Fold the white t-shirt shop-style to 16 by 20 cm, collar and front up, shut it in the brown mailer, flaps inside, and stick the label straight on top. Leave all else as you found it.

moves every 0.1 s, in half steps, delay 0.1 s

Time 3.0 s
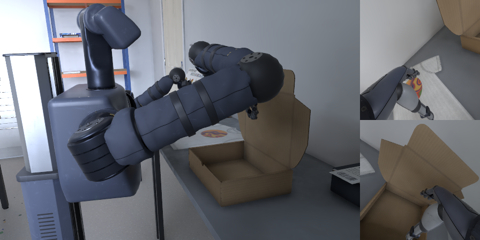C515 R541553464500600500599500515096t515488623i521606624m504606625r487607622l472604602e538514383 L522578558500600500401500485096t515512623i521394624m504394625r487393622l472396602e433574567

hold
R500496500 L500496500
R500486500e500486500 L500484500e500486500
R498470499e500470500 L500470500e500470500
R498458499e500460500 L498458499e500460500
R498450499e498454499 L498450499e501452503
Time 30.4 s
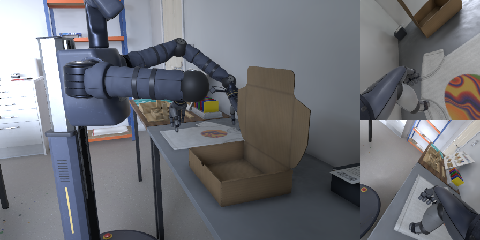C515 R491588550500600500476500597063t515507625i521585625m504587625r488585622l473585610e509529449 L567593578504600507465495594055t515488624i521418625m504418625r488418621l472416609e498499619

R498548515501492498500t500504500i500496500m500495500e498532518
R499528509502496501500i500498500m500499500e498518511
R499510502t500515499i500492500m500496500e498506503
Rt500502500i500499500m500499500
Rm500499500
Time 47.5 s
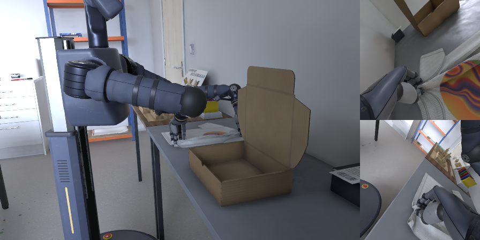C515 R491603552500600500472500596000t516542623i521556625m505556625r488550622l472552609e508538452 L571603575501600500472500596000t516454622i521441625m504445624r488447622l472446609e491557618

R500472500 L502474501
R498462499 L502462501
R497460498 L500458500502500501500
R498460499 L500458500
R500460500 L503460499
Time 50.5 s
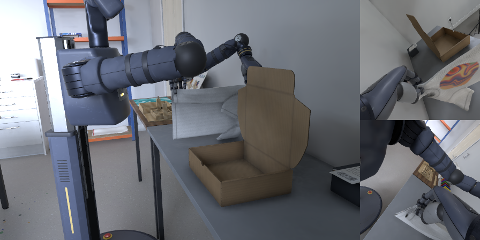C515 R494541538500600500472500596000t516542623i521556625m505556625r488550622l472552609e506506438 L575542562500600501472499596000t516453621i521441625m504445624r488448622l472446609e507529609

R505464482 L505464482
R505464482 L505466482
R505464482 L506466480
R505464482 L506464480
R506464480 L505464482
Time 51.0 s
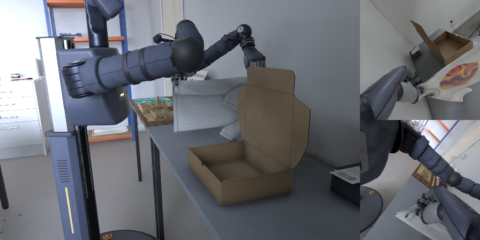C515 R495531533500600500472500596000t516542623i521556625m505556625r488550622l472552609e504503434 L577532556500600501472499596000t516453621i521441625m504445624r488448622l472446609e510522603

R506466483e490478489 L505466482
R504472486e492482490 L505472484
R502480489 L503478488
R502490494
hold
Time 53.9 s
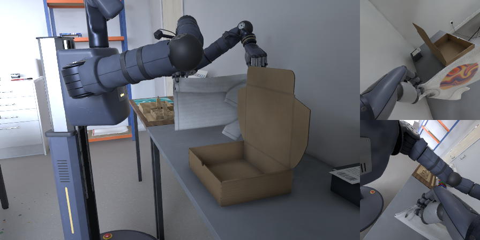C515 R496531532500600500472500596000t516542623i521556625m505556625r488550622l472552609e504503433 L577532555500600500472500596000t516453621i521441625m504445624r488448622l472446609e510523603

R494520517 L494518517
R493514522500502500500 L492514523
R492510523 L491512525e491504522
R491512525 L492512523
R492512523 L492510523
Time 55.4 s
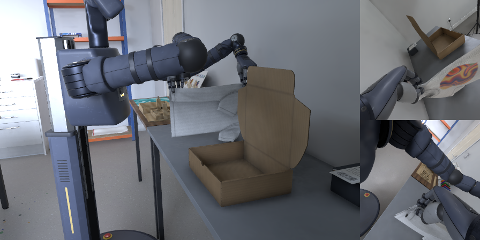C515 R491544550500600500473500596000t516542623i521556625m505555625r488550622l472552609e508505450 L572544574500600500472500596000t516453621i521441625m504445624r488448622l472446609e501532618

R494516520 L493518519
R493518522 L492518521
R492518521 L493516522
R493516519 L494516520
R494516520 L494516520
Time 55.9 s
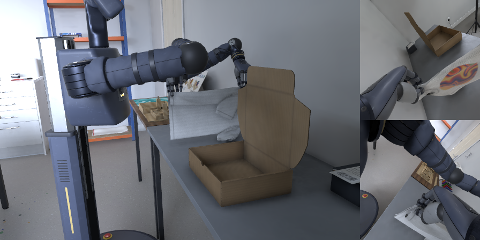C515 R489549556500600500472500596000t516542623i521556625m505555625r488550622l472552609e509507456 L570549580500600500472500596000t516453621i521441625m504445624r488448622l472446609e498535621

R494516520e500502522 L494516520
R492516521e500498519 L493518522
R493516522 L493516522
R493518522 L492516521
R494518520 L493518519
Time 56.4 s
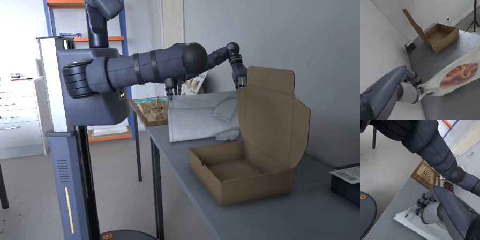C515 R487554562500600500473500596000t516542623i521556625m505555625r488550622l472552609e509508462 L568553586500600500472500596000t516453621i521441625m504445624r488448622l472446609e495537625

R493516519 L494518520
R493516519 L494516520
R494518520 L494516520
R494518520 L493516522
R492516521 L493516522
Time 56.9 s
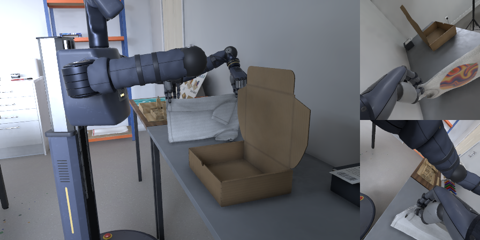C515 R486559568500600500473500596000t516542623i521556625m505555625r488550622l472552609e509511468 L567558591500600500472500596000t516453621i521441625m504445624r488448622l472446609e491539628

R492516521 L493516519
R494516520 L493516519
R494516520 L493518522
R494518520 L493518522
R492518521 L494516520
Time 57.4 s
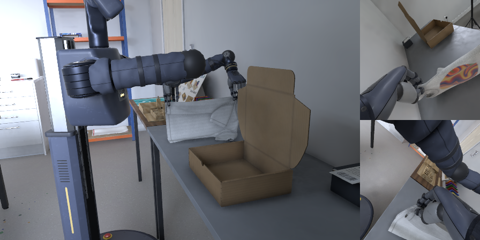C515 R484563574500600500473500596000t516542623i521556625m505555625r488550622l472552609e508513474 L565563597500600500472500596000t516453621i521441625m504445624r488448622l472446609e488541630

R493516519 L494516520
R494516520 L493516519
R494516520e496502521 L493516519
R494514517 L495514516
R495510511 L497510512
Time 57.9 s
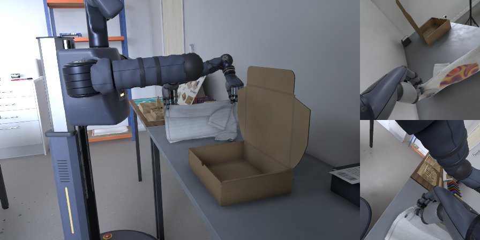C515 R482568580500600500473500596000t516542623i522556625m505555625r488550622l472552609e507514480 L563568603500600500472500596000t516453621i521441625m504445624r488448622l472446609e485541632

R497506505 L498506506
L499500502
hold
hold
hold
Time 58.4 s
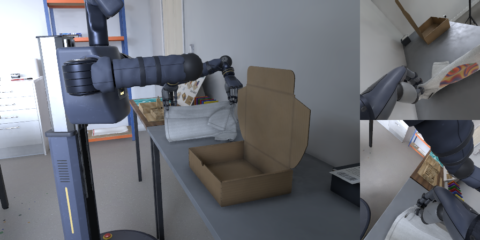C515 R482569581500600500473500596000t516542623i522556625m505555625r488550622l472552609e507515480 L563569604500600500472500596000t516453621i521441625m504445624r488448622l472446609e484541633

hold
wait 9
R500500496 L502500494
R502500489e504518490 L505502489
R504502483e506524480 L505502484
R504504479500498500500e505518482 L506502480
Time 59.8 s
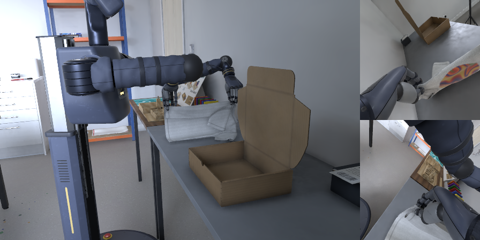C515 R482569579500600500473500596000t516542623i522556625m505555625r488550622l472552609e508518478 L563569603500600500472500596000t516453621i521440625m504445624r488448622l472446609e485541632

R505504477e505512477 L505502477501500498500
R505502477e504510479 L505502477
R504504479e504508479 L506506480
R505508482503500499500e504504479 L505510482502500501500
R505514484504500500500 L505514484503500502500
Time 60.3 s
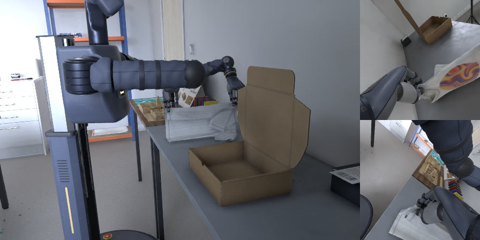C515 R484571573500600500472500596000t516542623i522556625m505555625r488550622l472552609e509521472 L565571597500600500472500596000t516453621i521440625m504445624r488448622l472446609e487543630

R504516486503500502500 L505514484504500500500
R502518485503500502500 L504516486504500500500
R502516485504500500500 L503518488506500502500
R504516486506500502500 L504516486506500502500
R504518486e499534476 L504516483504500500500
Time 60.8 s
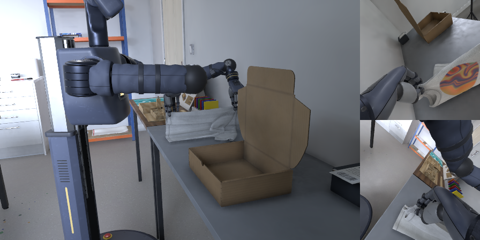C515 R485575570499600505472495596000t516542623i522556625m505555625r488550622l472552609e509525466 L566575593499600505472495596000t516453621i521440625m504445624r488448622l472446609e489544628

R504518486503500502500e497538479 L504518486504500500500
R504516486504500500500e496536476 L504518486504500500500
R502516485504500500500 L504516486504500500500
R502516485505500503500 L504516486503500502500
R504518486 L504516486503500502500
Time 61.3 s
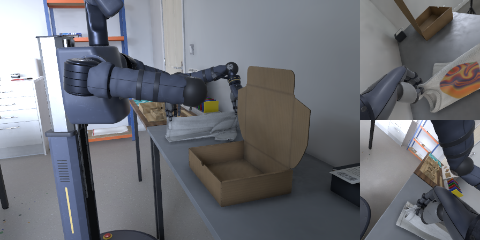C515 R486580566498600509472491596000t516542623i522556625m505555625r488550622l472552609e508534460 L567580589498600509472491596000t516453621i521440625m504445624r488448622l472446609e490546625

R505518484504500500500 L504516486506500502500
R504516486506500502500 L504516486506500502500
R502516485 L504516483504500500500
R502518485504500500500 L502516485504500500500
R504518486504500500500 L503516488504500500500
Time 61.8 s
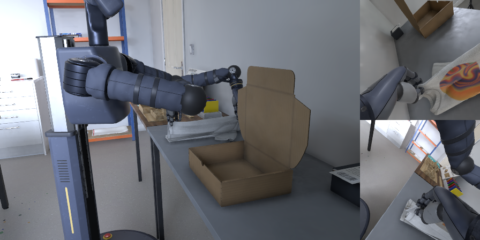C515 R487585562496599513472486595000t516542623i522556625m505556625r488550622l472552609e507539454 L568585586496599514472486595000t516453621i521440625m504445624r488448622l472446609e492547622

R504518486504500500500 L504516486504500500500
R504516486506500502500 L505518484504500500500
R504516486 L504518486506500502500
R504518486503500502500 L504516486
R504516486505500503500 L504516486504500500500
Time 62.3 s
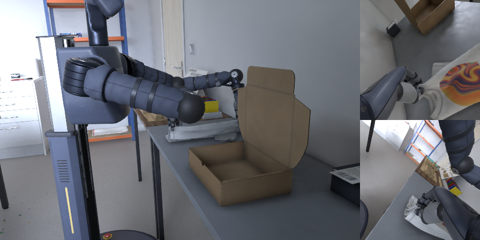C515 R488590558495598518472482594000t516542623i522556625m505556625r488550622l472552609e505543448 L569590582495598518473481594000t516453621i521440625m504445624r488448622l472446609e494548619

R502516485506500502500 L504516486506500502500
R504514483504500500500 L504514483
R505512482504500500500 L506512480504500500500
R505512482506500502500 L505512482506500502500
R506514480 L505510482506500502500
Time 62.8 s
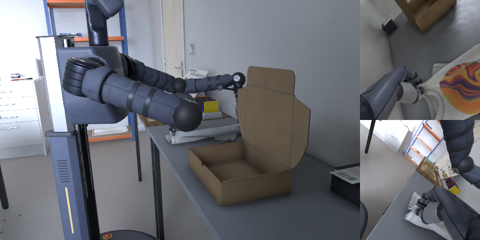C515 R489594554494597523473476593000t516542623i522556625m505556625r488550622l472552609e502548441 L571594578494597523473477593000t516453621i521440625m504445624r488448622l472446609e497549615

R507512481503500502500 L505512482505500503500
R505512482505500503500 L506512483506500502500
R505512482506500502500 L506512480504500500500
R505512482506500502500 L505512482504500500500
R505512482506498502500 L505512482506500502500
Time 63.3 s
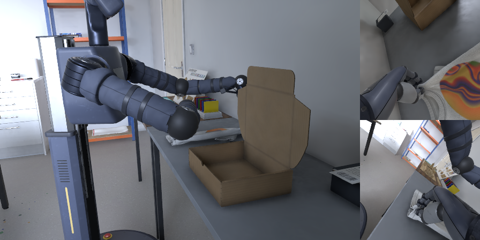C515 R491597549492596527473471592000t516542623i522556625m505556625r488550622l472552609e499551435 L572597573492596527473472592000t517453621i521441625m504445624r488448622l472446609e500550610

R507514481504500500500 L505512482506500502500
R506514483503500502500 L506512483504500500500
R505512482503500502500 L506512483504500500500
R502510485504500500500e489506484 L505510484504500500500
R502508489504500500500e491504487 L503506488
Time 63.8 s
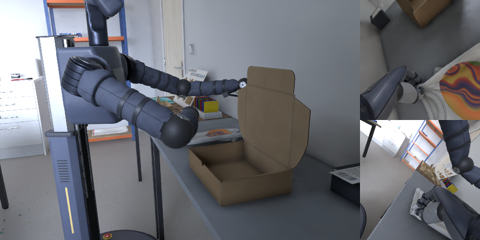C515 R492600544491594532474467591000t516543623i522556625m505556625r488550622l472552609e495554429 L574601568491594532473467590000t517453621i521441625m504445624r488448622l472446609e503550605

R502504494 L502502494502500501500
hold
hold
hold
R499492502 L498494503498500499500
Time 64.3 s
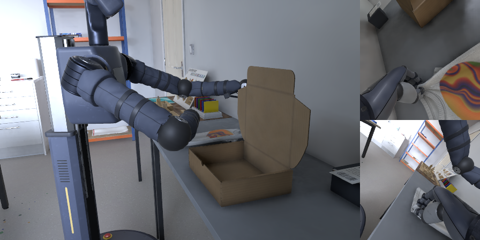C515 R493601543491594533474466590000t516543623i522557625m505556625r488550622l472552609e495555429 L574601567490594533474466590000t517453621i521441625m504445624r488448622l472446609e503550604

R498486503497500501500 L497488505
R497478508494500498500 L496480510496500500500
R496474510494500498500 L497476512494500498500
R496472510494500498500 L497474512494500498500
R496472510494500498500 L496474510494500498500
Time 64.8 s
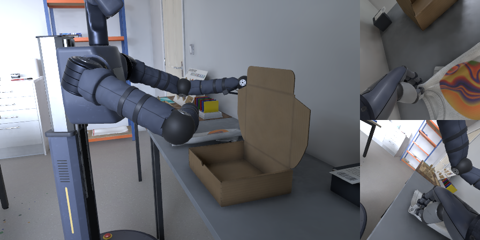C515 R492595545492595529473470592000t516543623i522556625m505556625r488550622l472552609e498550431 L573596569492595529473470592000t517453621i521441625m504445624r488448622l472446609e502549607

R496470510494500498500 L496474510494500498500
R496472510494500498500 L495474511494500498500
R498472511494500498500 L497474512494500498500
R497472512494500498500 L496476514494500498500
R495474516494500498500 L494478513494500498500
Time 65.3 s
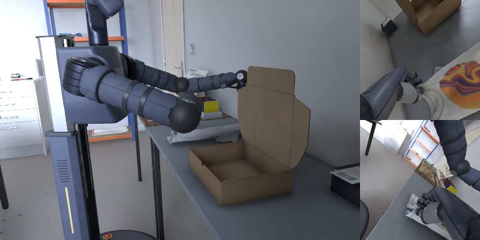C515 R491588548493597523473476593000t516542623i522556625m505556625r488550622l472552609e502543436 L572589572493597523473476593000t517453621i521440625m504445624r488448622l472446609e500548612

R494476517494500498500e516472527 L494480517494500498500
R493478519494500498500e517468530 L494478520494500498500
R494478520494500498500e514474530 L495478518494500498500
R494478520492500497500 L495478518494500498500e490490520
R493476519493500496500 L494480517492500497500e489490521
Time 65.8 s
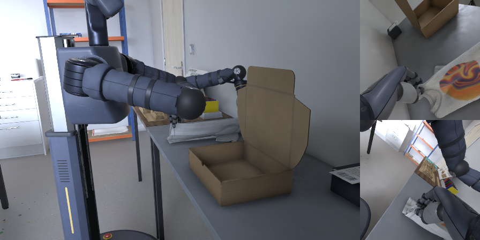C515 R490582553495599516473483595000t516542623i522556625m505556625r488550622l472552609e507536444 L571583577495598517473482594000t517453621i521440625m504445624r488448622l472446609e497546617

R493476519495500497500 L493480519492500497500
R493478519494500498500 L494478517494500498500
R494478520494500498500 L495478518494500498500
R495478518494500498500 L495480518494500498500
R493480519494500498500 L494482520494500498500
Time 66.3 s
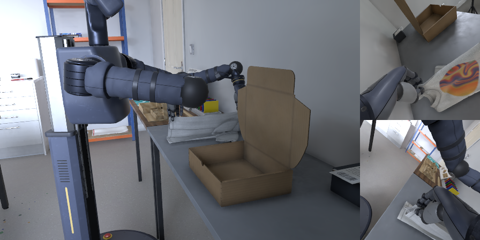C515 R488575558497599510472489595000t516542623i522556625m505555625r488550622l472552609e509529452 L569577582497599510472489595000t517453621i521440625m504445624r488448622l472446609e494545622

R492480523494500498500 L493482522494500498500
R492482523494500498500 L492484523493500500500
R492482523494500498500 L492484523494500498500
R492482523492500497500 L492484523494500498500
R492482523493500496500 L492482523494500498500
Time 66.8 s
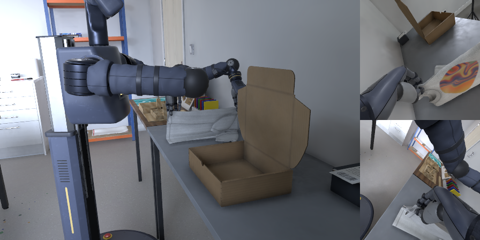C515 R486570564498600504472496596000t516542623i522556625m505555625r488550622l472552609e510524462 L568573588499600504472496596000t517453621i521440625m504445624r488448622l472446609e491544626

R492482523495498497500 L492482523494500498500
R492482523494500498500 L493484522494500498500
R492484523 L494486525
R492486523 L493488526
R492488523 L491488525
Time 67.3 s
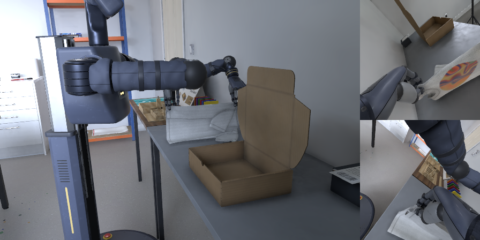C515 R485566571500600500472500596000t516542623i522556625m505555625r488550622l472552609e509520470 L566569595500600500472500596000t517453621i521440625m504445625r488448622l472446609e488542629

R492490523 L492488523
R493490522 L494490520
R495492516 L496492514
R497496508 L497494508
L499498502
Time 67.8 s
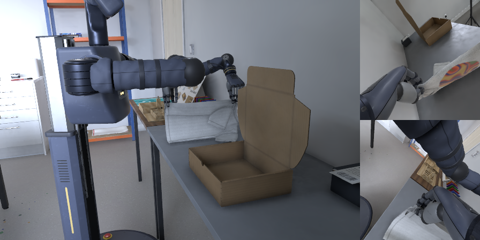C515 R483564576500600500472500596000t516542623i522556625m505555625r488550622l472552609e508518476 L564566600500600500472500596000t517453621i521440625m504445625r488448622l472446609e487541631

hold
hold
hold
R502500494 L502500494
R503502488 L503500488
R504502483 L505500484
